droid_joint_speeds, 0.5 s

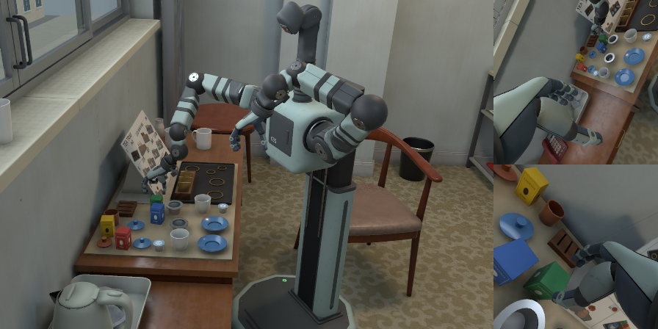R joints 107 60 34 112 38 42 -17, 449 -381 723, -1 -1 -100, 85 -53 0, 57, tips 13 5 104, 19 75 105, 5 74 105, -8 34 55. L joints 157 53 74 127 67 -42 -51, 333 157 1108, -12 13 -98, -64 75 18, 70, tips 13 2 105, 17 -81 105, 3 -81 105, -11 -81 102. Torso joints 665. Base. Camera 1013 1326 1678, -45 -79 -42, -88 48 4

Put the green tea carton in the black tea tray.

[-0.18, -0.07, -0.05, -0.08, -0.28, 0.08, -0.11, 0.29, 0.000, 0.000, 0.000, 0.000, 0.000, 0.000, 0.000, 0.000, 0.000, 0.000, 0.000, 0.000, 0.00, 0.00, 0.00, 0.00, 0.00, 0.00, 0.00, 0.12, 0.000, 0.000, 0.000, 0.000, 0.000, 0.000, 0.000, 0.000, 0.000, 0.000, 0.000, 0.000, 0.000, 0.000, 0.000, 0.000]
